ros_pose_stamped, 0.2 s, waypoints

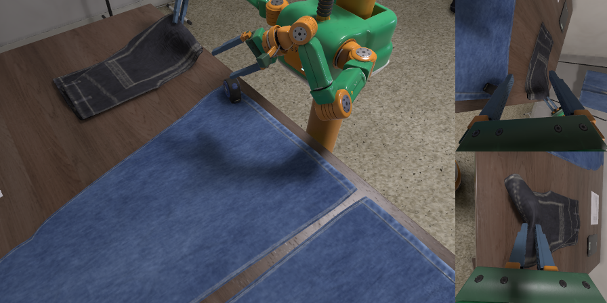R 339 -404 868, 56 40 -73, 81 -7 58, 14. L 421 13 962, 47 -67 -57, 37 -44 82, 70. Camera 859 661 1520, -36 -54 -76, -82 57 -2
right_pose: {position: {x: 0.3391, y: -0.4037, z: 0.8680}, orientation: {x: 0.634, y: 0.679, z: 0.364, w: 0.072}}
right_gripper: {position: 0.0139}
left_pose: {position: {x: 0.4211, y: 0.0128, z: 0.9624}, orientation: {x: 0.838, y: 0.290, z: 0.127, w: 0.444}}
left_gripper: {position: 0.0700}

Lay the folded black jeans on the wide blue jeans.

right_pose: {position: {x: 0.3497, y: -0.3763, z: 0.8987}, orientation: {x: 0.643, y: 0.656, z: 0.383, w: 0.097}}
right_gripper: {position: 0.0077}
left_pose: {position: {x: 0.4210, y: 0.0129, z: 0.9622}, orientation: {x: 0.838, y: 0.290, z: 0.127, w: 0.445}}
